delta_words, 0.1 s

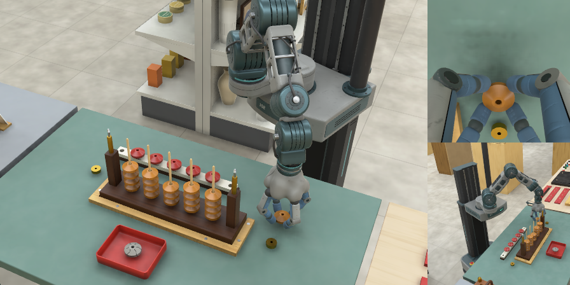R 191 1010 969, 0 100 0, 34 0 -94, 36, tips 0 -27 157, 27 0 157, 0 27 158, -28 0 157. Base. Camera 1044, 1 62 78, 100 -1 0

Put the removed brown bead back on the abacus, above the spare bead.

R left 2 up 49 away 1 close 15t500508497i487500495m500487495r512500495 B500500500
